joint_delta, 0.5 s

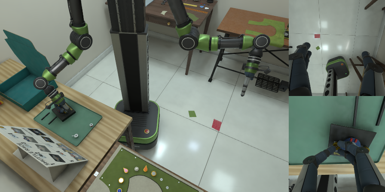R joints 38 0 72 38 -88 66, 385 -371 63, -1 0 -100, -34 -94 0, 3, tips 0 -11 143, 12 10 146, -12 8 147. L joints 80 20 81 42 -102 79, 247 722 266, 7 15 -99, 89 -45 0, 126, tips 0 75 145, 12 -74 147, -12 -74 147. Torso joints 836. Base. Camera 1026 268 1022, -64 -10 -76, -13 99 -3

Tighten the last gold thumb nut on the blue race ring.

R500500500501502503520t500489503i500509500m500511500 B500500500
